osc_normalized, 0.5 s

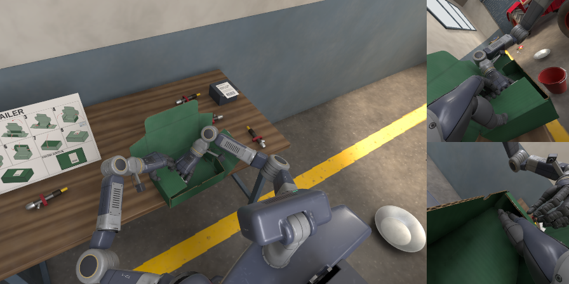R 539 -75 2, 7 19 -98, -23 96 17, 30, tips 56 104 74, 27 144 97, 5 154 102, -17 142 101, -40 123 85. L 547 9 106, 0 -33 -95, 0 95 -33, 44, tips 15 -17 125, 21 -77 125, 4 -76 125, -13 -76 122, -28 -79 109. Base. Camera -49 333 1085, 48 -45 -75, -60 -79 9

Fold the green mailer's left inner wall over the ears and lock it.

[-0.018, -0.146, 0.036, -0.051, -0.050, -0.010, 0.38, 0.000, 0.000, 0.000, 0.000, 0.000, 0.000, 0.000, -0.006, 0.006, 0.000, 0.000, 0.000, 0.000, 0.000, 0.000, 0.000, 0.000, 0.000, 0.000, 0.000, 0.000, -0.03, 0.000, 0.000, 0.000, 0.000, 0.000, 0.000, 0.000, 0.000, 0.000, 0.000, 0.000, 0.000, 0.000, 0.000, 0.000, 0.000, 0.000, 0.000]
